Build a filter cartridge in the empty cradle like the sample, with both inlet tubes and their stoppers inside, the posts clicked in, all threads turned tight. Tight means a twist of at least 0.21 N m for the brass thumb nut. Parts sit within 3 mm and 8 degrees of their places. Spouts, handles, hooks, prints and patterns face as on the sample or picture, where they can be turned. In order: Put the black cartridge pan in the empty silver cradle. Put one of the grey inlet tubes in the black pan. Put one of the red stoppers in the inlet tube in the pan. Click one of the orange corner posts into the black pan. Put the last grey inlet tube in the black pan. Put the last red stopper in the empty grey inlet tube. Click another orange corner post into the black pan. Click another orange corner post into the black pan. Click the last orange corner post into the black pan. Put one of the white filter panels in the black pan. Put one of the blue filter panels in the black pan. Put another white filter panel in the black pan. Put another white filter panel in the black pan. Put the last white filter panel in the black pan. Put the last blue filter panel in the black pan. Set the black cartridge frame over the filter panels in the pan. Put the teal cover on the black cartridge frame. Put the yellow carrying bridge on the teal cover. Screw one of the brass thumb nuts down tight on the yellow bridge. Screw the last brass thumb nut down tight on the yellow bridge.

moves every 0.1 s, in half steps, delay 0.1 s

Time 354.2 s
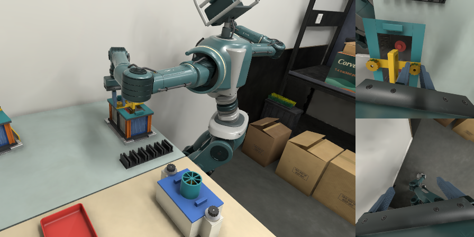C529 R590601634500600501597501477110e652566596 L453620480501600500404501471025e481565410

L500500504502606501500e501496498
L500500504502606501500
L500500504502606501500
L500500504503606502500
L501500505503606502500
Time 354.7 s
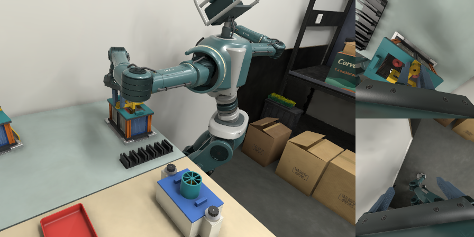C529 R590601634500600501597500477110e652566596 L452620480501600500423501564025e481565410

L502500504502606501500
L502500504502606501500e502494501
L501500503502606501500
L501500503502606501500
L502500501502606501500
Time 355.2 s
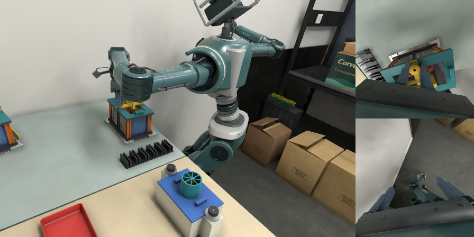C529 R590601634500600501597501477110e652566596 L452620480500600500512500599025e481565410

L502500501502606501500
L502500501502606501500
L502500501502596501500
L502500501502562501500
Le502492501
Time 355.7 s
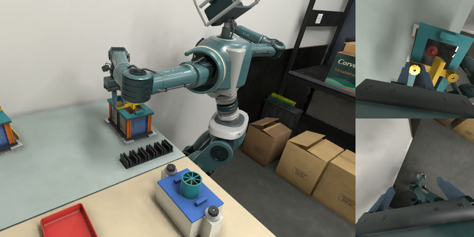C529 R590601634500600501597500477110e652566596 L453620481500600501587499549025e481566410

hold
L500500500500500500500
hold
L500500500500500500513
hold
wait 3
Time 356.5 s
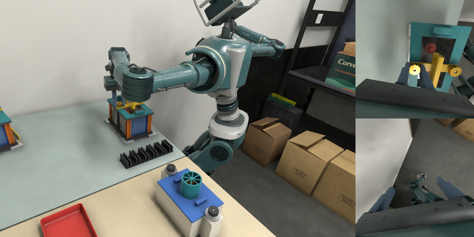C529 R590601634500600501597500477110e652566596 L453620481500600501589499546025e481565410

hold
hold
hold
L500500500500492500500
L500500500500456500500
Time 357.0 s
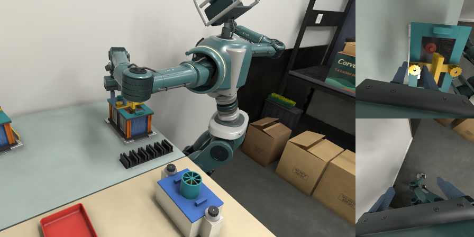C529 R590601634500600501597500477110e652566596 L453620481500600501589499546038e481565410

L500500500501418498500
L500500500501398498500
L500498500500394500500
L500500500498396499500
L500500500499396497500
